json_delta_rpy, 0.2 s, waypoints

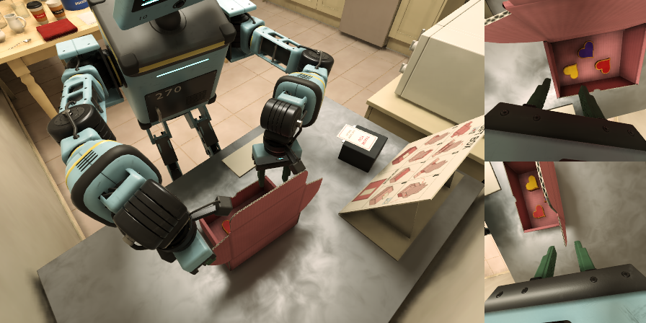R 683 -200 1029, -3 23 -97, 100 8 -2, 36. L 576 52 949, 4 -6 -100, -33 -94 4, 55. Base. Camera 913 -232 1555, -55 31 -77, 52 85 -3

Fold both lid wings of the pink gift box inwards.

{"right": {"position": {"x": 0.0, "y": 0.1, "z": 0.1}}, "left": {"position": {"x": 3.4, "y": 16.6, "z": 17.4}, "rotation": {"roll": -1.8, "pitch": -2.3, "yaw": -14.6}, "grip": 0.47}, "base": {"forward": 0.0, "left": -0.1, "turn_left": 0.0}}
